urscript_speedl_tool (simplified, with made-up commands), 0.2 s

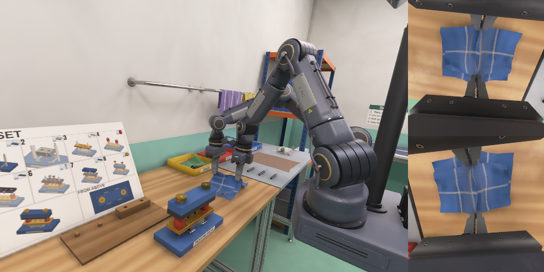R 81 349 914, 5 100 -2, -54 1 -84, 3. L 178 345 853, -4 100 2, 54 0 84, 3. Base. Camera 406, 2 20 98, 100 -9 0

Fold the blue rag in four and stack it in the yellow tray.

right: speedl(in_tool([0.003, -0.005, -0.076, -0.02, -0.01, -0.01]), a=5)
right: rq_move(255)
left: speedl(in_tool([0.002, 0.001, -0.070, 0.00, 0.00, 0.00]), a=5)
left: rq_move(251)
set_base([0.000, 0.000, 0.00])
